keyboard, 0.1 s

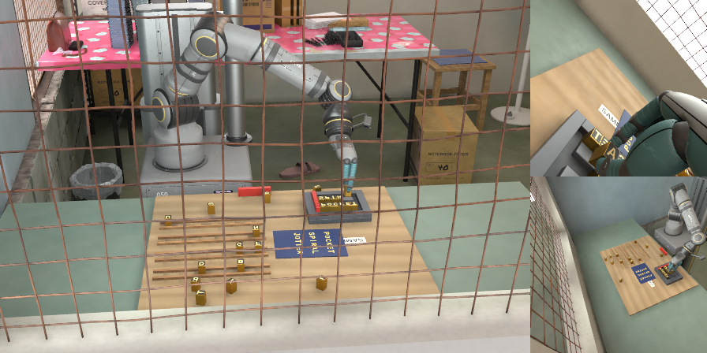R 180 668 1266, 1 98 -17, 7 -17 -98, 5, tips 13 27 104, 13 50 105, 6 38 53. Base. Camera 743, 0 45 89, 100 1 0

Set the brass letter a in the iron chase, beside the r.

> f2 x5
